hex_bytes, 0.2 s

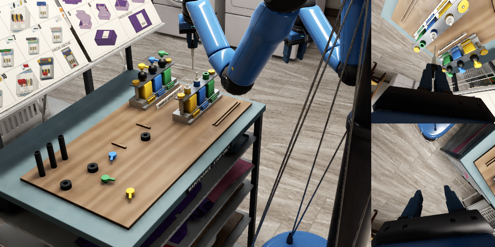R 387 776 1670, -6 99 15, -92 1 -40, 53. L 5 667 1579, -3 91 41, -100 0 -7, 12. Base. Camera 941, -2 54 84, 100 3 0

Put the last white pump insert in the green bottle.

8008008008008008006FA7296498E885F7C98D8EB1800800800
